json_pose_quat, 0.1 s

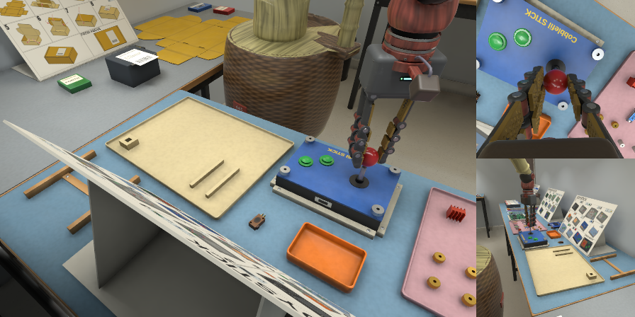R 328 465 116, 0 0 -100, -69 73 0, 31. Camera 764 599 457, -51 -55 -66, -72 69 -1
{"arm": {"position": [0.328, 0.465, 0.116], "rotation": [0.000, 0.370, -0.929, 0.000], "gripper": 0.031}}

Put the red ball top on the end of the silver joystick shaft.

{"arm": {"position": [0.327, 0.465, 0.114], "gripper": 0.024}}
